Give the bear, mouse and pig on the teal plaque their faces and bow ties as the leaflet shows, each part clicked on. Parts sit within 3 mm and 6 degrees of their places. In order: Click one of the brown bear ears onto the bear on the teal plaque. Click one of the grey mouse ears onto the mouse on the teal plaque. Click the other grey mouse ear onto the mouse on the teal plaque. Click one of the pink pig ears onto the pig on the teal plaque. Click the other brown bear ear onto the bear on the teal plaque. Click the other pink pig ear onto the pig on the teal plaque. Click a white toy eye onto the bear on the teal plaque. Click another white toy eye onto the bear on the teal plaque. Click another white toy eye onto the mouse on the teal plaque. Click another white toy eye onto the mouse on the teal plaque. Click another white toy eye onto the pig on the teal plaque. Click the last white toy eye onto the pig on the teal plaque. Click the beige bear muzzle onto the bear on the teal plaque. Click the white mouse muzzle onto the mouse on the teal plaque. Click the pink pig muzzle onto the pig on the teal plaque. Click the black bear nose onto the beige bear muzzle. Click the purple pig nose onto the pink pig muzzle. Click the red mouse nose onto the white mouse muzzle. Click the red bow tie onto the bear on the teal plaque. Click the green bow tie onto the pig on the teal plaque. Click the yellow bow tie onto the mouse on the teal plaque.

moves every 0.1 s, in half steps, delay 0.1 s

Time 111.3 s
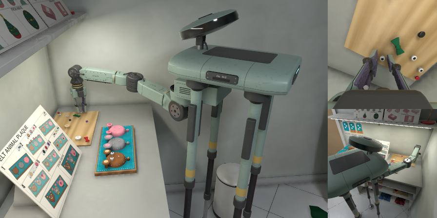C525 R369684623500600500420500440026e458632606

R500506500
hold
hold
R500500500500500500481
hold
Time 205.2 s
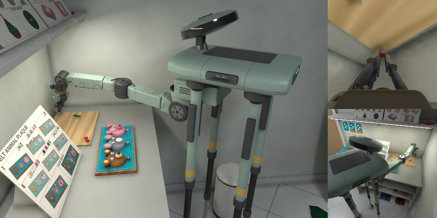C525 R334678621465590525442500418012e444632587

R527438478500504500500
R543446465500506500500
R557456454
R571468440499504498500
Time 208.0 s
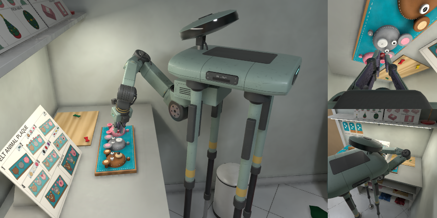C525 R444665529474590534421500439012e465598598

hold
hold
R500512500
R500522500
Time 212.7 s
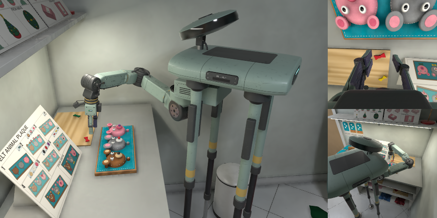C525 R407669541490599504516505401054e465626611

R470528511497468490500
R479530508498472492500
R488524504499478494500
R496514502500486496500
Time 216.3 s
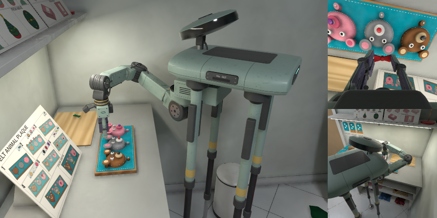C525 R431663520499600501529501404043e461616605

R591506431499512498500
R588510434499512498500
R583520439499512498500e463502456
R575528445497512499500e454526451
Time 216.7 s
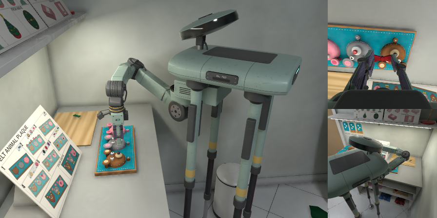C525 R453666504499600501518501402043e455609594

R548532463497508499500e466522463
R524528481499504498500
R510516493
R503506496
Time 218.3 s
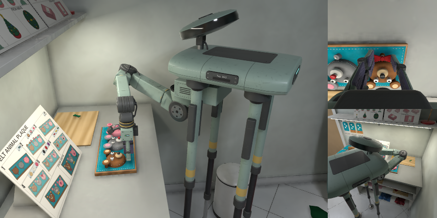C525 R460678498500600500513500401043e449614588

R500526500
hold
hold
R500512500499500498507
R500500500
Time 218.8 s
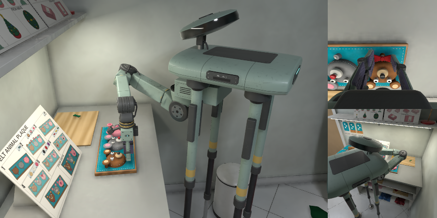C525 R460678498499600501513501401043e449614588

R500498500
R500496500
R500496500498502501500
hold
hold
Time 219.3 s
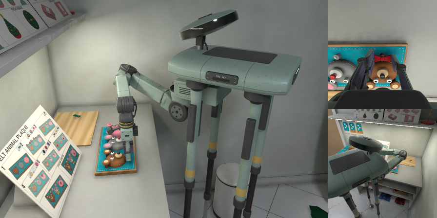C525 R460678498500600500513500401044e449614588

R500498500500502500510
R500500500500502500507
hold
R500502500498500501500
hold
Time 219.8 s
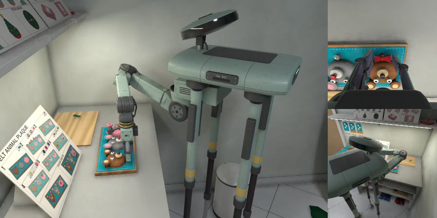C525 R460678498500600500512500401051e449614588

R500498500
R500486500
R499472503500500500503
R489456514500494500500
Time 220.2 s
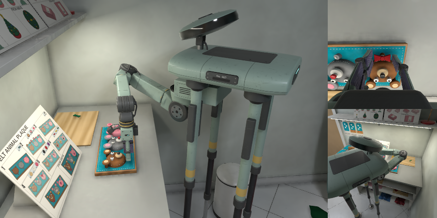C525 R460676498500600500513500401051e450613589

R476446528500488500500e519502529
R455454553502484499500e527518549
R439470575502480499500e536530565
R430484584500480500500e541540569
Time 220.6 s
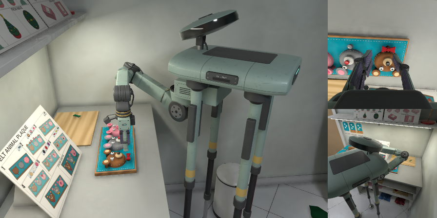C525 R453666507500600500522500402054e456616599

R427494587500480500500e543540564
R427500587500478500500e552512557
R429504586502478499500e551502549
R426504590503478501500e549496540
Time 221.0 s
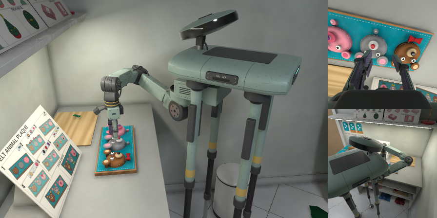C525 R437665526500600499537499407054e466621611

R429504586501480502500e545490532
R429504586501480502500e535500525
R427504587501480502500e522510518
R426506586501480502500e525492514
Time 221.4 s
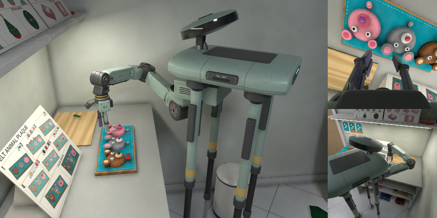C525 R424666542500600500549499413054e473620616

R427504587501480502500e517488507
R427502587501478502500
R427504587501478502500
R427506587501480502500
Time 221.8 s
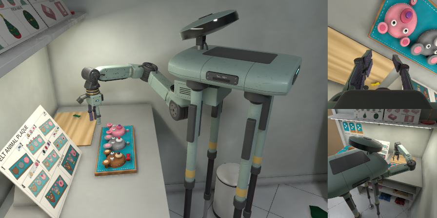C525 R406666564500600499564499423054e476621618

R430506584503480501500
R429504582503480501500
R426504586501478502500
R426506586501478502500
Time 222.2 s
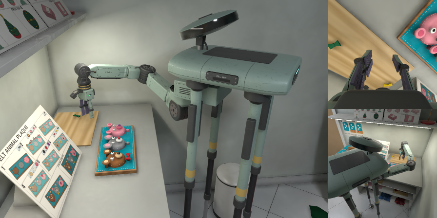C525 R392667580501600500574499432054e473623617

R424508586501480502500
R426512586501480502500
R429518582502480504500
R439530570504482503500
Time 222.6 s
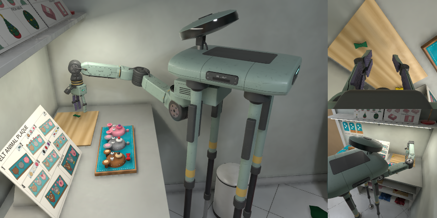C525 R377669599501600498583498445054e464625611

R451536553504484503500
R467534532503488501500
R485528514503492501500
R495518503
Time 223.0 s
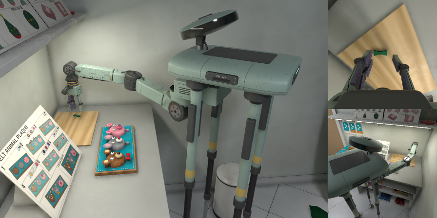C525 R367675611501600499589499455054e455628602

R497506499501500502500
hold
hold
R499510498
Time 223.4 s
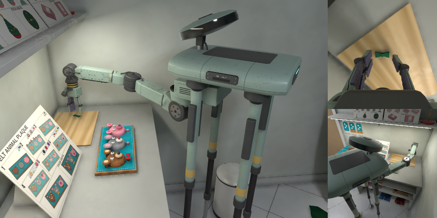C525 R366677612500600500590500456054e455629602

R499520498
R499526498
R499526498
R500522500
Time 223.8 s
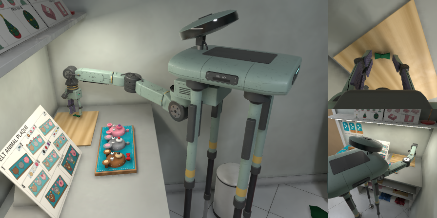C525 R366681611500600500590500456054e455631603

R500514500
R500506500
R500502500
hold
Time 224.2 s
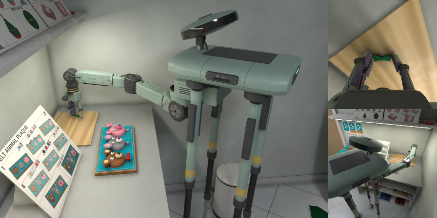C525 R366684611500600500590500456054e455633603

R500500500500500500479
hold
hold
hold
hold
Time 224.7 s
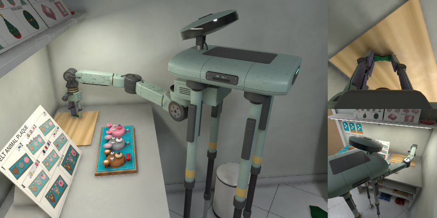C525 R366684611500600500590500456044e455633603

hold
hold
hold
hold
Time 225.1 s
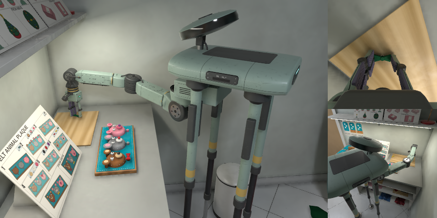C525 R366684611500600500590500456043e455633603

hold
R500488500
R502470499
R509446496500508500500
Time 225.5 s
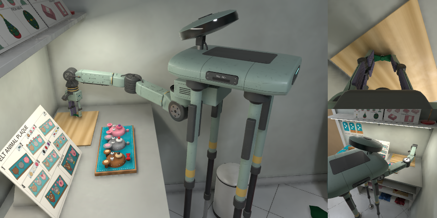C525 R366682611500600500590500456043e455632603

R522428487500518500500
R547428473500526500500
R571440458500528500500
R589460449499528498500
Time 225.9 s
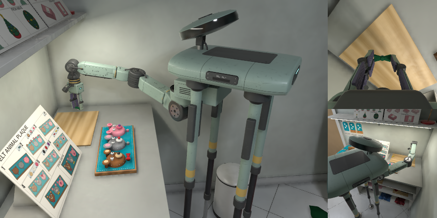C525 R373668607499600501583501444043e460625607

R596478446496528497500
R598490445496530497500e574482546
R598496445496530497500e573468535
R598500445498530496500e571474530
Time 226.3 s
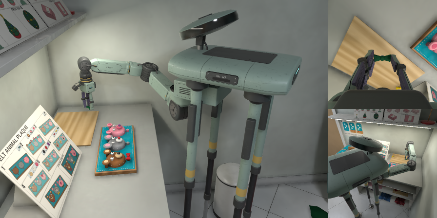C525 R396663594499600501566501425043e481618621

R599502442499530498500e566482525
R599502442497530499500
R600500441496528497500
R599500442496528497500
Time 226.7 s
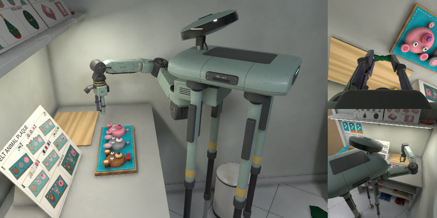C525 R417663582499600501549501413043e496614626

R599502442498530496500e550500515
R597506443499530498500e545502514
R597512443499530498500
R585520451496526497500
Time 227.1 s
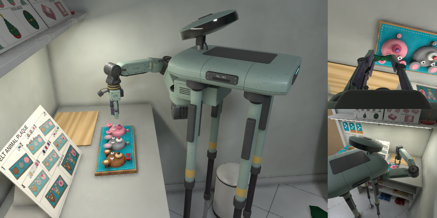C525 R436664571499600501531502405043e504614628

R573528457496522497500
R547530473497516499500
R522526487499512498500
R506516495
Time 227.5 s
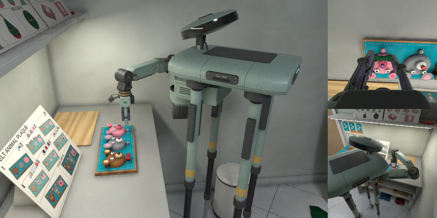C525 R449670563499600500516500401043e512612629

hold
hold
hold
R503512501
R503524501
